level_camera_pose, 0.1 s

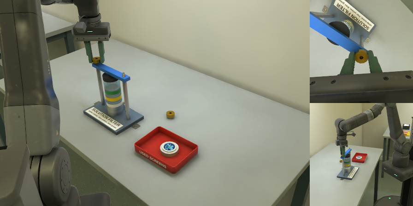R -218 468 1000, 0 100 0, -100 0 7, 28. Camera 668, -2 55 84, 100 4 0
R446617500500600500400500507028

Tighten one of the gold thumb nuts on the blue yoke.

R446617500500600500417500556000
